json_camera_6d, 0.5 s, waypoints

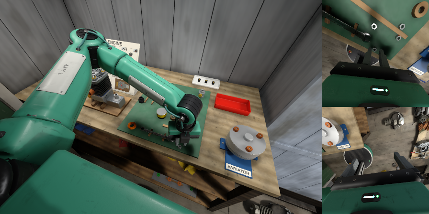R 520 142 268, 0 69 73, 93 27 -26, 110. L 84 149 544, 1 69 73, 100 0 -1, 22. Base. Head 22 46. Camera 547, 0 -69 -73
{"right": {"position": [0.520, 0.142, 0.268], "rotation": [0.372, -0.673, 0.639, 0.928, 0.270, -0.256], "gripper": 0.110}, "left": {"position": [0.084, 0.149, 0.544], "rotation": [0.011, -0.727, 0.686, 1.000, 0.003, -0.013], "gripper": 0.022}, "base": [0.000, 0.000, 0.000], "head": [0.381, 0.810]}

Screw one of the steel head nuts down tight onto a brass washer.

{"right": {"position": [0.520, 0.142, 0.269], "rotation": [0.372, -0.674, 0.638, 0.928, 0.269, -0.257], "gripper": 0.110}, "left": {"position": [0.082, 0.167, 0.558], "rotation": [-0.030, -0.720, 0.693, 1.000, -0.020, 0.023], "gripper": 0.022}, "base": [0.000, 0.000, 0.000], "head": [0.379, 0.810]}
